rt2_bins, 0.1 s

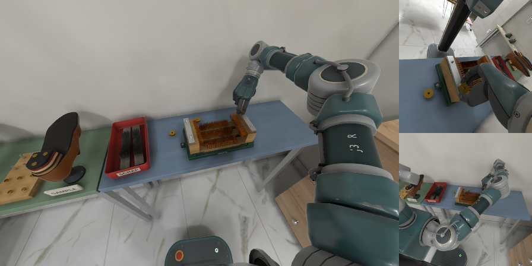R 584 -258 921, 0 0 -100, -77 64 0, 21, tips 14 28 124, 24 63 124, 6 65 125, -10 43 56, -22 41 51. Base. Camera 133 -12 1299, 66 -7 -75, -11 -99 0

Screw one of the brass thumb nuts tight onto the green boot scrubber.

0 128 128 128 129 128 88 239 128 128 128 128 128 128 128 128 128 128 128 128 128 128 128 128 128 128
